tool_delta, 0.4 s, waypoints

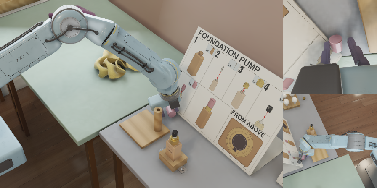R 105 973 962, 22 96 15, -94 25 -23, 40. Camera 1001, -1 68 73, 100 1 0

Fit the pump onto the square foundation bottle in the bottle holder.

R500500500500500500460
